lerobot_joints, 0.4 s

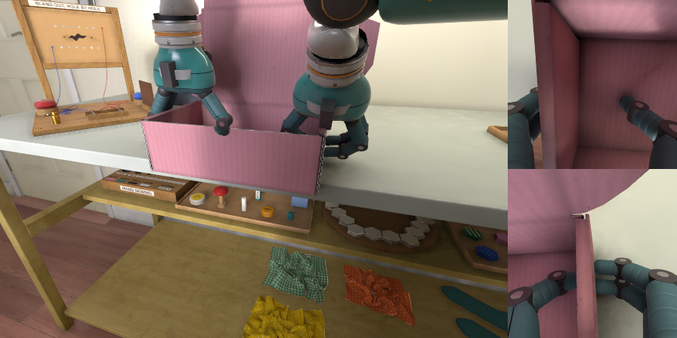R joints 100 32 -74 101 -138 89 2, 563 27 798, 56 1 -83, -1 -100 -2, 5, tips 0 -13 128, 12 9 130, -12 9 129. L joints 82 67 -52 110 -107 92 -32, 521 234 802, 14 5 -99, -1 -100 -5, 65, tips 0 42 146, 12 -40 147, -12 -40 146. Torso joints 380. Base. Head 17 25. Camera 182 27 936, 86 26 -43, 29 -96 0
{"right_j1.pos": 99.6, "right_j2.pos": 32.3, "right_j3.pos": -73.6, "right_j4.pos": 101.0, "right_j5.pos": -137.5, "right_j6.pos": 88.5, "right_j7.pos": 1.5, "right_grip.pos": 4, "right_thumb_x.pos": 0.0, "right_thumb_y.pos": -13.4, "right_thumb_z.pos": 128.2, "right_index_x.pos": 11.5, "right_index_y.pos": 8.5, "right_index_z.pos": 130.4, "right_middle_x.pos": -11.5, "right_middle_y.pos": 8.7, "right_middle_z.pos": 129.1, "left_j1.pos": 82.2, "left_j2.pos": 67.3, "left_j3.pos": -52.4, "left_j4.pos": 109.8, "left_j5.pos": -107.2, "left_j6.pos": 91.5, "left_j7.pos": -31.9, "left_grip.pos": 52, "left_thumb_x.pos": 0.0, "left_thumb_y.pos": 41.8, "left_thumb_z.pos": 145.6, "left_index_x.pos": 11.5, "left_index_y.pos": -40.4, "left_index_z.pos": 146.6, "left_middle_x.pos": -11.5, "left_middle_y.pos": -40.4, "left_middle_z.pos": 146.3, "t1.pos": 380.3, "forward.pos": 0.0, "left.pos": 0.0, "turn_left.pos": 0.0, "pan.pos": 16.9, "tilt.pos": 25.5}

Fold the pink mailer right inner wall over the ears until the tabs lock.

{"right_j1.pos": 100.2, "right_j2.pos": 30.2, "right_j3.pos": -77.9, "right_j4.pos": 100.8, "right_j5.pos": -145.0, "right_j6.pos": 90.8, "right_j7.pos": 4.3, "right_grip.pos": 0, "right_thumb_x.pos": 0.0, "right_thumb_y.pos": -11.4, "right_thumb_z.pos": 127.2, "right_index_x.pos": 11.5, "right_index_y.pos": 6.3, "right_index_z.pos": 128.9, "right_middle_x.pos": -11.5, "right_middle_y.pos": 6.8, "right_middle_z.pos": 129.1, "left_j1.pos": 82.1, "left_j2.pos": 66.8, "left_j3.pos": -53.2, "left_j4.pos": 109.5, "left_j5.pos": -107.9, "left_j6.pos": 91.9, "left_j7.pos": -32.0, "left_grip.pos": 51, "left_thumb_x.pos": 0.0, "left_thumb_y.pos": 41.2, "left_thumb_z.pos": 146.3, "left_index_x.pos": 11.5, "left_index_y.pos": -39.9, "left_index_z.pos": 146.5, "left_middle_x.pos": -11.5, "left_middle_y.pos": -40.2, "left_middle_z.pos": 146.3, "t1.pos": 380.1, "forward.pos": -0.2, "left.pos": -0.1, "turn_left.pos": 0.0, "pan.pos": 16.8, "tilt.pos": 25.5}
